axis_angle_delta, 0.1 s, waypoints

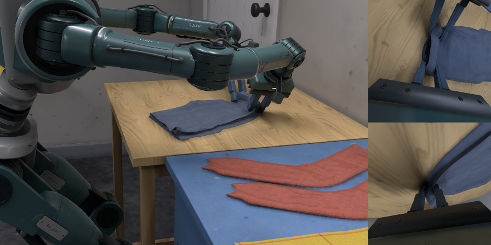R 565 -98 818, -10 55 -83, -99 4 15, 23. L 552 -4 818, -4 -56 -82, -97 -17 16, 22. Base. Camera 13 -1221 1212, 28 90 -34, 96 -29 2

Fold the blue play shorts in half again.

right position: -0.2 0.0 -0.5; rotation: -0.30 0.86 0.41 0.8; gripper: 1.5
left position: -0.2 0.0 -0.5; rotation: -0.07 1.00 0.00 1.0; gripper: 1.4
base: 0.0 0.0 -0.1
